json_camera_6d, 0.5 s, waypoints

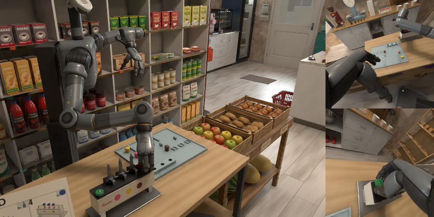R -55 229 1037, 1 92 40, 4 40 -92, 19, tips 15 29 123, 25 65 124, 6 65 124, -13 41 61. L -193 -216 1502, -34 92 21, -80 -40 45, 96, tips 17 13 122, 29 -106 123, 6 -107 125, -18 -107 121. Base. Camera 1616, 0 -92 -40
{"right": {"position": [-0.055, 0.229, 1.037], "rotation": [0.999, -0.022, 0.036, 0.042, 0.398, -0.916], "gripper": 0.019, "thumb": [0.015, 0.029, 0.123], "index": [0.025, 0.065, 0.124], "middle": [0.006, 0.065, 0.124], "ring": [-0.013, 0.041, 0.061]}, "left": {"position": [-0.193, -0.216, 1.502], "rotation": [-0.491, 0.015, -0.871, -0.803, -0.396, 0.445], "gripper": 0.096, "thumb": [0.017, 0.013, 0.122], "index": [0.029, -0.106, 0.123], "middle": [0.006, -0.107, 0.125], "ring": [-0.018, -0.107, 0.121]}, "base": [0.000, 0.000, 0.000]}

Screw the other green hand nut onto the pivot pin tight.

{"right": {"position": [-0.054, 0.228, 1.036], "rotation": [0.998, 0.023, -0.056, -0.061, 0.390, -0.919], "gripper": 0.023, "thumb": [0.015, 0.027, 0.123], "index": [0.025, 0.068, 0.124], "middle": [0.006, 0.066, 0.124], "ring": [-0.013, 0.041, 0.062]}, "left": {"position": [-0.193, -0.216, 1.503], "rotation": [-0.490, 0.014, -0.871, -0.803, -0.396, 0.446], "gripper": 0.096, "thumb": [0.017, 0.013, 0.122], "index": [0.029, -0.106, 0.123], "middle": [0.006, -0.107, 0.125], "ring": [-0.018, -0.107, 0.121]}, "base": [0.000, 0.000, 0.000]}
